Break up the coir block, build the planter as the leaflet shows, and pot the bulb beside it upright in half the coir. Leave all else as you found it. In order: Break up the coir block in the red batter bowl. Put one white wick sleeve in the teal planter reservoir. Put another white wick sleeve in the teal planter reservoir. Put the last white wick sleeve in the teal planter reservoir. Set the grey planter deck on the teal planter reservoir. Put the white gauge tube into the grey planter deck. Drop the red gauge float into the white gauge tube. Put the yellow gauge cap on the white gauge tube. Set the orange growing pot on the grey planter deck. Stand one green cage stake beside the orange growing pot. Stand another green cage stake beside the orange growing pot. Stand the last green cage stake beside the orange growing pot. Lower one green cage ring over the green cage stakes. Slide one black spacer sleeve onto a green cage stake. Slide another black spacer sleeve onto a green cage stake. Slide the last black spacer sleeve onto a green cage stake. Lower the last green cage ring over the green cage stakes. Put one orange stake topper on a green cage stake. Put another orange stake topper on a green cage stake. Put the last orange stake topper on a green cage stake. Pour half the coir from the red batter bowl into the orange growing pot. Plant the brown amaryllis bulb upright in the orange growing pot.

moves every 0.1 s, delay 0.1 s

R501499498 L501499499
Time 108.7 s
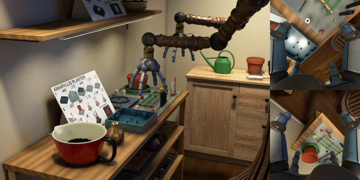C517 R580635892500600500457500410195t500390679i609500679m500609679r391500679e684572892 L520652752500600500543500590195t500610679i610500679m500390679r390500679e623586769

R501497498 L501497498
R501490499e497491500 L500491498e497490500
R500482499e497482500 L500483498e497482500
R500475498e496477500 L501476499e497478500
R501474497e496477501 L501474498e497478501
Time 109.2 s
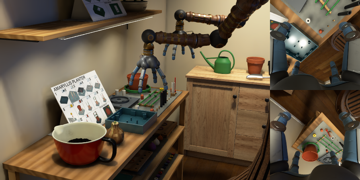C517 R579629892500600500457500410195t500390679i609500679m500609679r391500679e684568892 L520646752500600500543500590195t500610679i610500679m500390679r390500679e623582769

R501476498e497478501 L501476498e497478501
R501479499e497480500 L501480498e497479500
R500480499e497480499 L500482499e497479500
R500480499e497480499 L500482499e497479500
R501484498e497481499 L501484499e498480499
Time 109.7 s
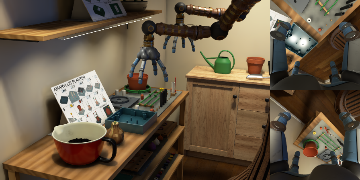C517 R580618892500600500457500410195t500390679i609500679m500609679r391500679e684557892 L520635752500600500543500590195t500610679i610500679m500390679r390500679e622571770

R501491498e497488499 L501491498e498487498
L501498498
hold
hold
hold
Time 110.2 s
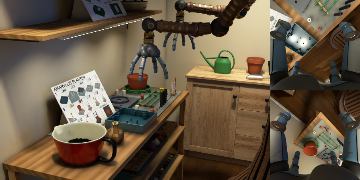C517 R580614892500600500457500410195t500390679i609500679m500609679r391500679e684552892 L520631752500600500543500590195t500610679i610500679m500390679r390500679e623566769

hold
B494500500
B481499500
B467498500
B455498501
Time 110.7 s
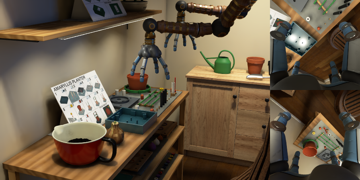C517 R581615891501600500457500410195t500390679i609500679m500609679r391500679e687552891 L522632751501600499543500590195t500610679i610500679m500390679r390500679e626566768

B446498501
B443497500
B445497500
B451498500
R495503501 B462498500
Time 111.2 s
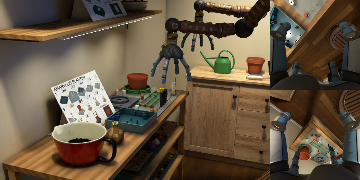C517 R613613878499600500457500409195t500390679i609500679m500609679r391500679e714552880 L553630738500600500543500590195t500610679i610500679m500390679r390500679e653566757

B476499500
B490500500
hold
hold
hold
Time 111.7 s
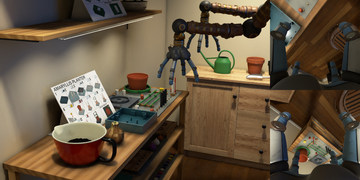C517 R620614875500600500457500410195t500390679i609500679m500609679r391500679e723552875 L560631735500600500543500590195t500610679i610500679m500390679r390500679e662566752

hold
hold
hold
hold
hold
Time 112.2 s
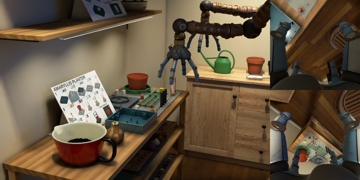C517 R620614875500600500457500410195t500390679i609500679m500609679r391500679e725552875 L561631735500600500543500590195t500610679i610500679m500390679r390500679e663566752

hold
hold
hold
L501498498
L500497499
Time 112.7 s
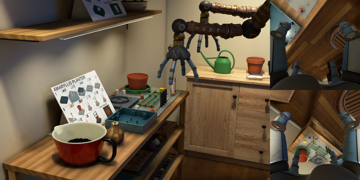C517 R620614875500600500457500409195t500390679i609500679m500609679r391500679e724552875 L560631735500600500543500590195t500610679i610500679m500390679r390500679e663566752

L498497499501500501500e496501498
L496497500e496503496
L495496500501501501500e495502496
L495495501e495501496
L495494501501501501500e495502496
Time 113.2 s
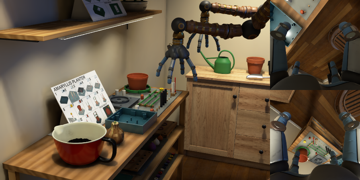C517 R620614875500600500457500410195t500390679i609500679m500609679r391500679e724552875 L558629736499600501543500590195t500610679i610500679m500390679r390500679e662567751

L494493501502501502500e494503495
L493493501502501502500e494504494
L493493501502502502500e493504493
L493492503502502502500e493504493
L493491503502502502500e493504492
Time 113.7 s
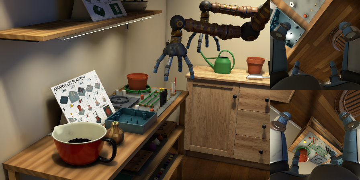C517 R620614875500600500457500410195t500390679i609500679m500609679r391500679e724552875 L554626738496600503546499589195t500610679i610500679m500390679r390500679e660569748

L493492503502502502500e492505491
L493492504502503502500e492505491
L494491505503503501500e492506490
L495491506503503501500e492506489
L496492507502504501500e493506489
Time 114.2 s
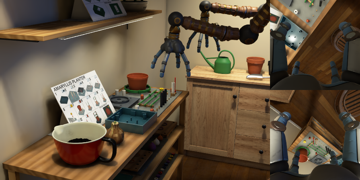C517 R620614875500600500457500409195t500390679i609500679m500609679r391500679e724552875 L550622740493600507550497587195t500610679i610500679m500390679r390500679e657572743

L498493506502505501500e493507488
L499494506502505501500e493507487
L500494506502505501500e493507487
L501495504501505501500e493507486
L501497500499505501500e493508485
